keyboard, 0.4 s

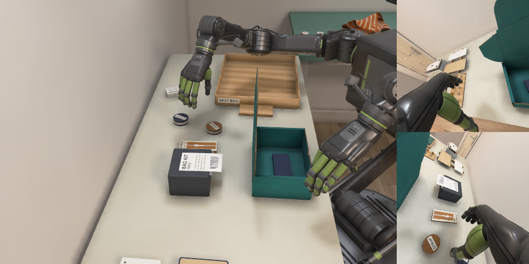R -18 612 1040, 0 100 -1, -52 -1 -85, 75, tips 15 2 124, 21 92 125, 4 92 125, -12 93 121, -28 94 107. L 269 568 614, 0 100 0, 92 0 39, 96, tips 15 12 123, 21 -106 124, 4 -106 125, -13 -107 122, -28 -104 102. Base. Camera 748, -2 58 81, 100 4 0

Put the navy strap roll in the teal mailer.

R> a13 f15 w13 e5
